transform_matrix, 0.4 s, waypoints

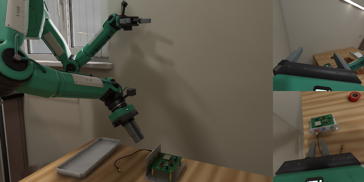R 433 -410 901, 41 -46 -79, -76 -65 -1, 20. L 568 -77 1348, 27 -96 -7, -96 -27 -8, 110. Camera 153 -1108 1205, 36 92 -18, 93 -36 0
right matrix: 0.511 -0.756 0.409 0.433 -0.596 -0.655 -0.465 -0.410 0.619 -0.006 -0.785 0.901; gripper: 0.020
left matrix: -0.058 -0.960 0.273 0.568 -0.092 -0.267 -0.959 -0.077 0.994 -0.081 -0.072 1.348; gripper: 0.110

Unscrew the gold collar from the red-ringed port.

right matrix: 0.531 -0.746 0.402 0.468 -0.584 -0.666 -0.464 -0.443 0.614 0.012 -0.789 0.865
left matrix: -0.059 -0.960 0.272 0.568 -0.091 -0.267 -0.960 -0.077 0.994 -0.082 -0.071 1.348
